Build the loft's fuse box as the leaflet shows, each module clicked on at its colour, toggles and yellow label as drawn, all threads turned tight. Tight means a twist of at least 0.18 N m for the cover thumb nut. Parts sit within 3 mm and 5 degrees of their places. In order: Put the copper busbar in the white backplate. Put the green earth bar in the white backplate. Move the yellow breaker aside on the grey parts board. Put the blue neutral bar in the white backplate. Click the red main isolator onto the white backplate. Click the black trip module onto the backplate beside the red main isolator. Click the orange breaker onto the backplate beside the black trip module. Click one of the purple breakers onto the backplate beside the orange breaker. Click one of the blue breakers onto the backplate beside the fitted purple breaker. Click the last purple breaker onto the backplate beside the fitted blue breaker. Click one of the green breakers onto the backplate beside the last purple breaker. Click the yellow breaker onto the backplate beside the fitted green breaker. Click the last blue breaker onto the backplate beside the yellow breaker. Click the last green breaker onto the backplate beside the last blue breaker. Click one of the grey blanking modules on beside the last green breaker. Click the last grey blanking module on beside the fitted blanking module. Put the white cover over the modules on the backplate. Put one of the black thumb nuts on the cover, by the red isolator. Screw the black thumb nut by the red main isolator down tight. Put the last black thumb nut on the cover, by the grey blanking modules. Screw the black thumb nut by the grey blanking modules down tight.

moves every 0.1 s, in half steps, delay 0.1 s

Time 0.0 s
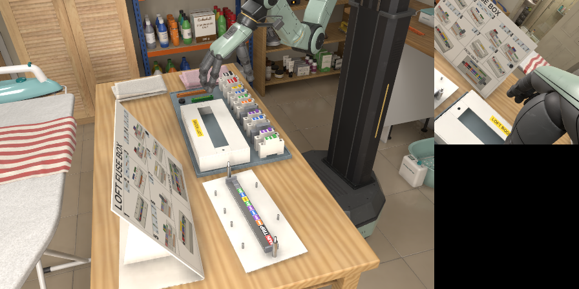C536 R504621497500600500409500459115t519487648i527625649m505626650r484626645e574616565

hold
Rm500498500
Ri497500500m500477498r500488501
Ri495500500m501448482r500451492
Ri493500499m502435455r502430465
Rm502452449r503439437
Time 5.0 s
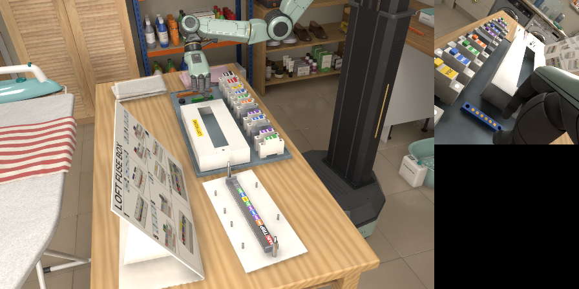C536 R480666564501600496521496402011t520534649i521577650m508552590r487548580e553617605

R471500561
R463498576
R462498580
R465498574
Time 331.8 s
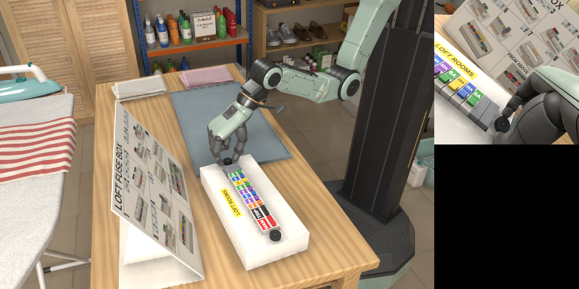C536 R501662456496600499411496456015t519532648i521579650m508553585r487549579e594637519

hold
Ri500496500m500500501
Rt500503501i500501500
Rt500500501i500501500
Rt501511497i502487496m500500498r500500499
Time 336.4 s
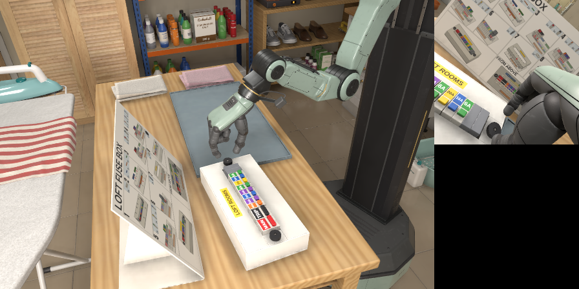C536 R500655456496600499406496465021t519529648i520584650m508553585r487548579e592636516

Rm500500503
R502498498t500497500i500502500
R512488491500500498500t500494500i500506500m500500502
R521472485500500496500t500491500i500509500
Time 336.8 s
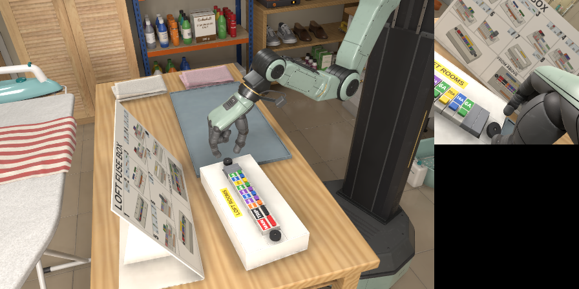C536 R501654456496600499407496465022t519528648i520585650m508553588r487548580e593636516

R527452481502500496500t500490500i499510500
R529440481502500494500i500506500m500500501
R521446485
R510458494502500498500
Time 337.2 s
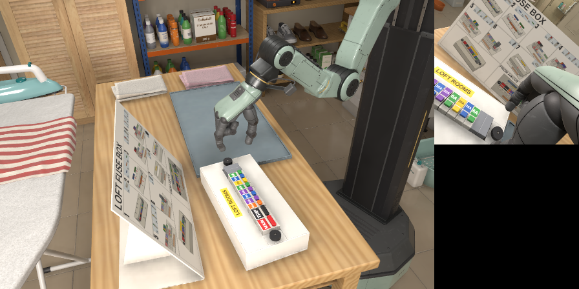C536 R507644452499600499407499464038t519517648i519595650m508553589r487548580e591634512

R502476498
hold
hold
hold
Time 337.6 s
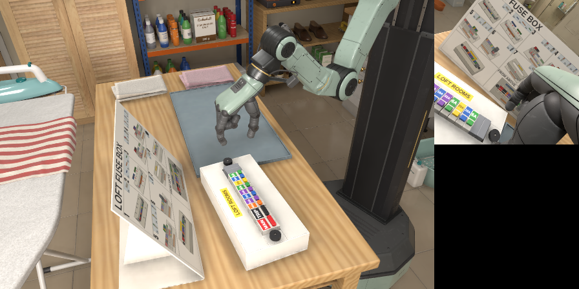C536 R507639451500600500406500465038t519517648i520595650m508553590r487548580e589632510

hold
hold
hold
hold
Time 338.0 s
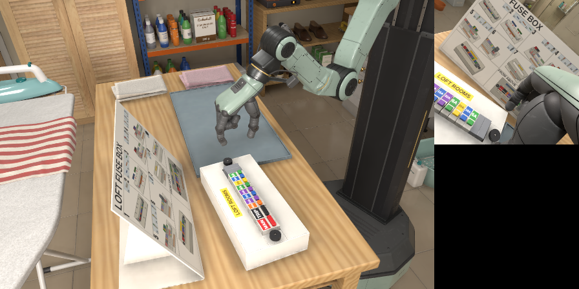C536 R507639451500600500406500465038t519517648i520595650m508553590r487548580e589632510

hold
hold
hold
hold
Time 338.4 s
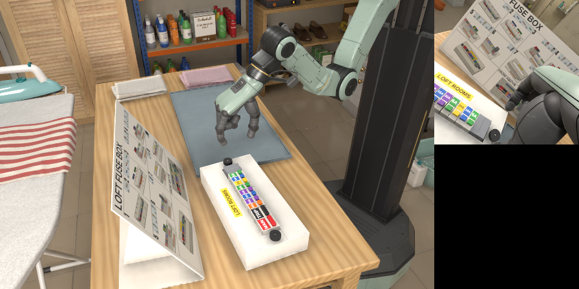C536 R507639451500600500406500465038t519517648i520595650m508553590r487548580e589632510

done
